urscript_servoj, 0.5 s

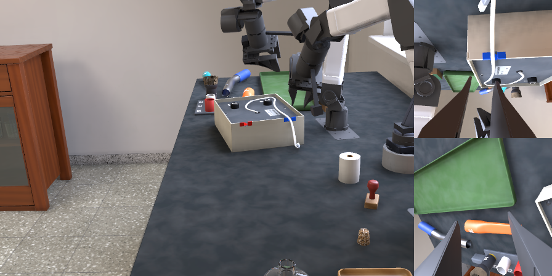R joints -25 -5 105 83 123 -7, 194 -471 173, -27 -47 -84, 22 82 -53, 60. L joints 70 17 92 29 77 -27, 211 -162 127, 2 -69 -72, 98 -14 16, 28. Camera 537 1012 478, -7 -94 -34, -99 9 -5
servoj([-0.4443, -0.0937, 1.8367, 1.4420, 2.1419, -0.1269]) # right
rq_move(52) # right
servoj([1.2180, 0.3006, 1.6028, 0.4979, 1.3498, -0.4698]) # left
rq_move(160) # left

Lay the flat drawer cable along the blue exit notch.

servoj([1.2260, 0.4736, 1.4992, 0.3816, 1.4212, -0.2687]) # left
rq_move(170) # left
